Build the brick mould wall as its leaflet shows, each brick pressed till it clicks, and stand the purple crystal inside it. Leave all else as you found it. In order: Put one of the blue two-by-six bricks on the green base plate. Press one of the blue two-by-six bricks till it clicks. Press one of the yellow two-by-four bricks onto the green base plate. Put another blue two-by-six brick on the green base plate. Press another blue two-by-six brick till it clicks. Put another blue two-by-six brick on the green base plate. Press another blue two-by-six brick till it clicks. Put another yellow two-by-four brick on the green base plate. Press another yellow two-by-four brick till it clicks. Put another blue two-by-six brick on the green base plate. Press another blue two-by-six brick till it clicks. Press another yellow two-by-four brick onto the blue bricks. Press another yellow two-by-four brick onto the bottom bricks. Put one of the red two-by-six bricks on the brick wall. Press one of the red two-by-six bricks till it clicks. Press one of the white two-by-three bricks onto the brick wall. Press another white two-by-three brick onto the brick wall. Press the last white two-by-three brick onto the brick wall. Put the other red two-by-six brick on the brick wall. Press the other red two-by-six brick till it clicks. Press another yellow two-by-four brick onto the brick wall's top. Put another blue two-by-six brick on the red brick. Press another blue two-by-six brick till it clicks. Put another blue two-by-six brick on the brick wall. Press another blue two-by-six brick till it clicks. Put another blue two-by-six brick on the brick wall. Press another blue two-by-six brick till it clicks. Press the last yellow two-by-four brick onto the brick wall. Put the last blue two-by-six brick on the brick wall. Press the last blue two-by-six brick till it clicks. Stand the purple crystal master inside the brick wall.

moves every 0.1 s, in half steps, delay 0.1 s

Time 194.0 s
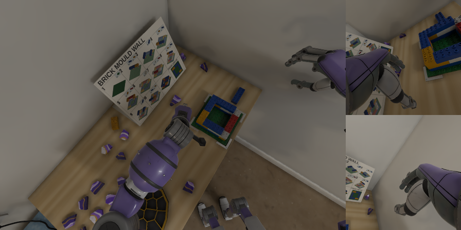C569 R579592309476582553466442574039t515520624i524574625m506574626r490540566e671589254 L502663298491600502478500402082t515501625i524405626m507405625r490460566e458618211

L370512473499476506500e475494438
L373514478499476506500e482494450
L372516487501476506500e487496459
L368520493501476508500
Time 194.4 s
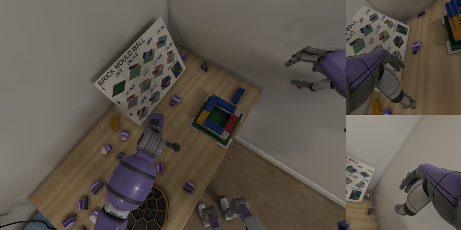C569 R579592309476582553466442574039t515520624i524574625m506574626r490540566e671589254 L475665293486599501495500400082t515501625i524405626m507405625r490460566e453617198

L369522501499478506500
L370526511499480506500
L378530526499482506500
L384532540501484506500
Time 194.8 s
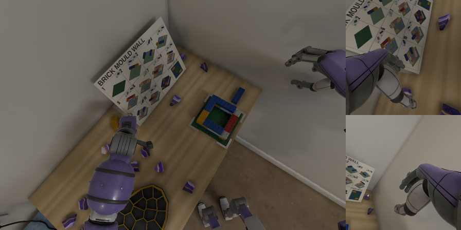C569 R579592309476582553466442574039t515520624i524574625m506574626r490540566e671589254 L443671293482598497513499401082t515501625i524405626m507405625r490460566e453619197

L403534551500488504500
L424532557500494504500
L448528552
L469522542500498502500
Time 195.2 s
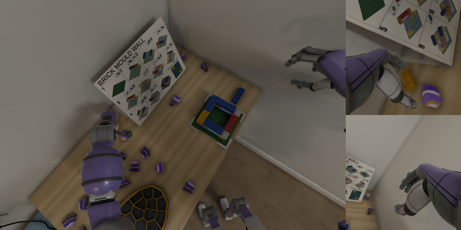C569 R579592310476582553466442574039t515520624i524574625m506574626r490540566e671589254 L425677302481598495521499402082t515501625i524405626m507405625r490460566e458622209

L487514526
L497506512502500502500
hold
hold
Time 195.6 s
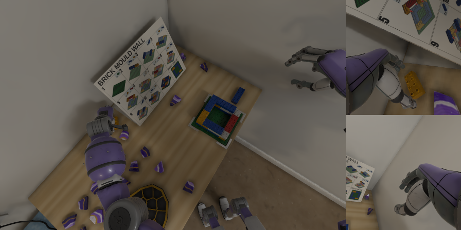C569 R579592310476582553466442574039t515520624i524574625m506574626r490540566e671589254 L420680308480598495522499402082t515501625i524405626m507405625r490460566e464624219

hold
hold
L502500500
L502500500
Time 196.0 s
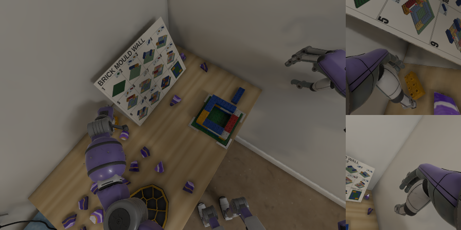C569 R579592310476582553466442574039t515520624i524574625m506574626r490540566e671589254 L421680308480598496521500402082t515501625i524405626m507405625r490460566e463624219

hold
hold
L502516500t500496500i500503500m500505500
L502530498
L502534498t500496500i500503500m500505500
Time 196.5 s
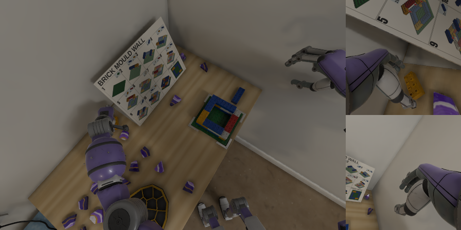C569 R579592310476582553466442574039t515520624i524574625m506574626r490540566e671589254 L421681308480598496521500402080t515500625i524405626m507406625r490460566e463624218

L500526498t500497500i500503500m500505500e502504504
L500516500t500497500i500503500m500505500
L500504502t500497500i500503500m500505500
Lt500497500i500503500m500505500
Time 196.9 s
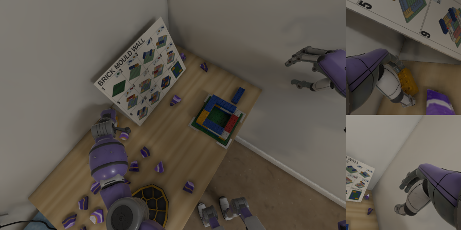C569 R579592310476582553466442574039t515520624i524574625m506574626r490540566e671589254 L421687307480598496521500402069t515496625i524410626m507413625r490460566e464626219

Lt500497500i500503500m500505500
Lt500497500i500504500m500505500
Lt500501500m499500500
Li500504500m500499500
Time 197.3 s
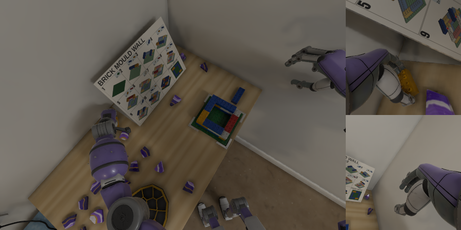C569 R579592310476582553466442574039t515520624i524574625m506574626r490540566e671589254 L421687307480598496521500402063t516494625i523414626m507418626r490460566e464626219

Li500504500
Li500504500
Li500504500
L500500498t500493500i500502499m500504499
Lt501477498i499508499m500511498r500499498
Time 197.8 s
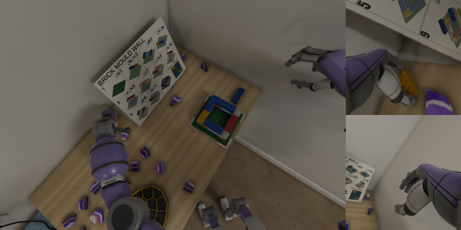C569 R579592310476582553466442574039t515520624i524574625m506574626r490540566e671589254 L421687307480598496521500402063t515495625i524419626m507417625r490460566e464626219

Lt502464494i499515498m499516496r500500497
Lt502463493i499518498m499517496r500500497
Lt502462492i499522497m499520495r500500497
Lm500521495r500500497
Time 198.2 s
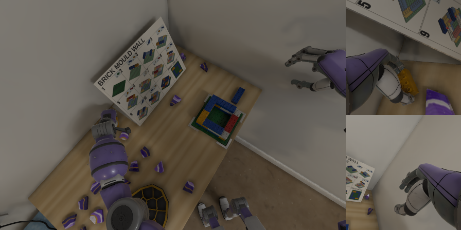C569 R579592310476582553466442574039t515520624i524574625m506574626r490540566e671589254 L421687307480598496521500402058t515491624i524418625m506418625r490460563e464626219

L500484500i498521496r500500497
L500456500t503461491m499519495r500499497
L511444487
L532452464r500499497
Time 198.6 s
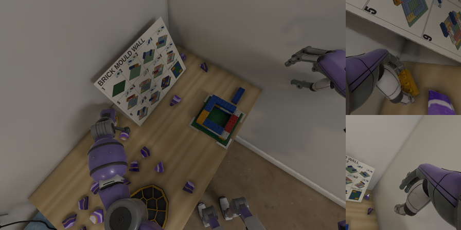C569 R579592310476582553466442574039t515520624i524574625m506574626r490540566e671589254 L421681307480598496521500402057t515492625i523420625m506420625r490459559e461623216

L550468444498502500500
L573468439500506500500
L596468445500510498500r500499499
L614468455498514498500
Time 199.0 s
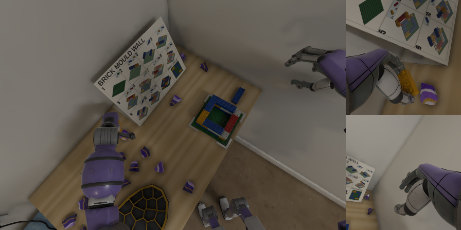C569 R579592309476582553466442574039t515520624i524574625m506574626r490540566e671589254 L431674297479598496520501402057t515492624i523420625m506420625r490458557e454620202

L623470466498516498500e490486467
L626474477500518498500e497488488
L629478487500520498500e501490506
L629482497498520498500
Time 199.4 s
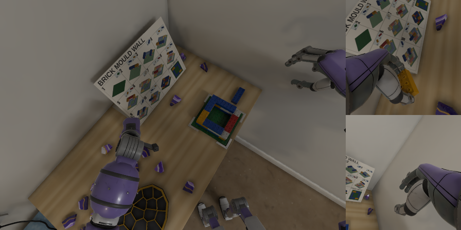C569 R579592309476582553466442574039t515520624i524574625m506574626r490540566e671588254 L456667290479598499508501400057t515492624i523420625m506420625r490457556e451617193

L629484503498522498500
L628486509498522498500
L630488513498522498500e521496562
L629490517500522500500
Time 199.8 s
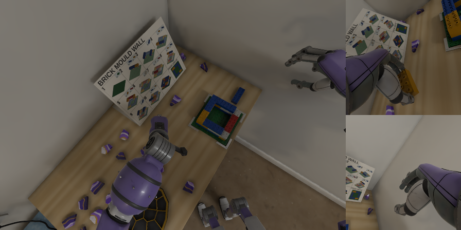C569 R579592310476582553466442574039t515520624i524574625m506574626r490540566e671589254 L484664290479598502493500400057t515492624i523420625m506420625r490457556e453617200

L629490521500522500500
L628494523500522498500
L626496526500522498500e552498581
L626498528500524498500
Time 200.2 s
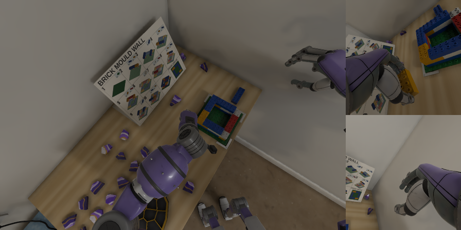C569 R579592310476582553466442574039t515520624i524574625m506574626r490540566e671589254 L511662294480598505477500403057t515492624i523420625m506420625r490457556e461617216

L626498530500524500500
L624500532500522500500
L623504534502522500500e576502568
L623508536502524498500e584502563
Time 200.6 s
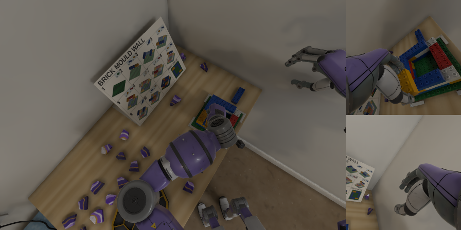C569 R579592310476582553466442574039t515520624i524574625m506574626r490540566e671589254 L538662301481598507461499408057t515492624i523420625m506420625r490457556e475617233

L621510536502524498500e587504556
L607520534500520500500
L588532530502516500500
L557542520502512498500
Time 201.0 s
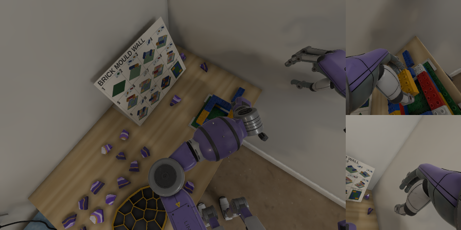C569 R579592310476582553466442574039t515520624i524574625m506574626r490540566e671589254 L563664309482598510447499415057t515492624i523420625m506420625r490457556e493618245

L521548508
L502538502
hold
hold
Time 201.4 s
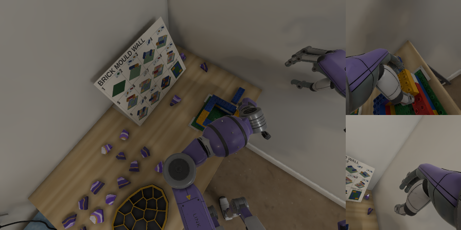C569 R579592310476582553466442574039t515520624i524574625m506574626r490540566e671589254 L571673311484598512442500418057t515492624i523420625m506420625r490457556e500624247

L498500500
hold
hold
L498504502
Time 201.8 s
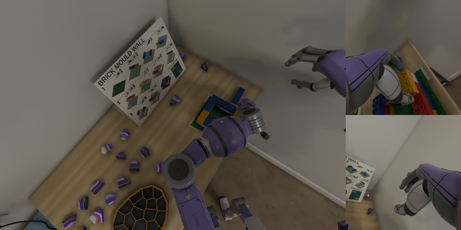C569 R579592310476582553466442574039t515520624i524574625m506574626r490540566e671589254 L571673311484598512442501418057t515492624i523420625m506420625r490457556e500624247

L496506504500498502500
L496506504
L498504502500500500500
L500506500
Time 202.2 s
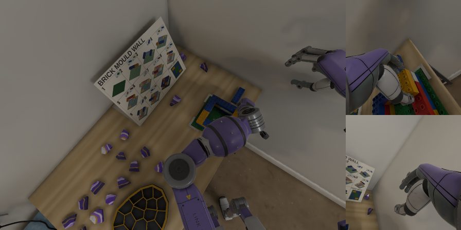C569 R579592310476582553466442574039t515520624i524574625m506574626r490540566e671589254 L570674312483598512443500418057t515492624i523420625m506420625r490457556e500624247

L500506500
L498512498
L496520498498500502500
L496530496496500502500
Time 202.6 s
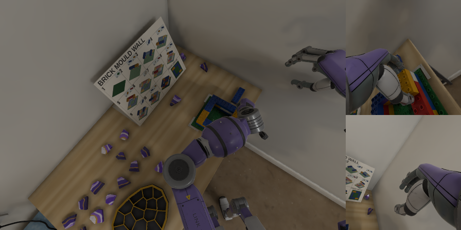C569 R579592309476582553466442574039t515520624i524574625m506574626r490540566e671589254 L570675312483598512443500418057t515492624i523420625m506420625r490457556e500625247

L494538497
L494538497
L494532497
L496518498e498500498
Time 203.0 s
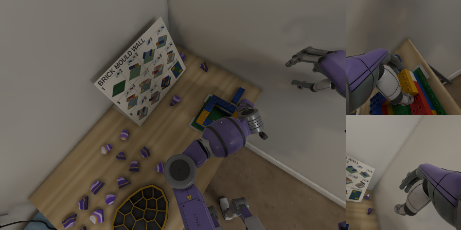C569 R579592309476582553466442574039t515520624i524574625m506574626r490540566e671589254 L570676312483598512443500418057t514492624i523420625m505420625r490457556e500626247

L496506500500500500500e498496500
L498504500
hold
hold
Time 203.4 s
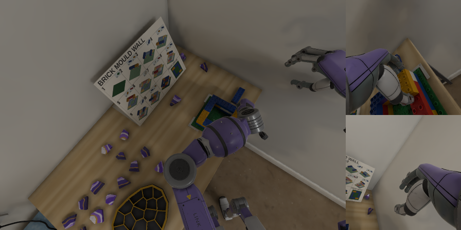C569 R579592309476582553466442574039t515520624i524574625m506574626r490540566e671589254 L570676312483598512443500418057t515492624i523420625m506420625r490457556e500625247

hold
R501506524489490493500t500497500i500503500m500503500 L498504500t502470495i499515498m500514497
R504514550478478486500t500495500i500505500m500505500 L498502500t500490500i500505500m500505500
R506540570472468483500 Lt500501500i500499500m500499500
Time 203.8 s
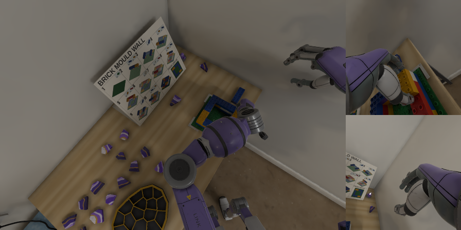C569 R579593312476585547461447576042t515518624i524575625m506576626r490540566e671589254 L570676312483598512443500418058t515492624i523419625m506419625r490457556e500625247

R505568578470464481500 L500496500t500501500i500499500
R505592576471466479500 L500472500t500501500i500498500m500498500
R504604570475468479500e460524537 L498440500t500502500i500498500m500498500
R503610560480470480500e460528535 L488408497500496498500t500504500i500495500m500495500r500501502
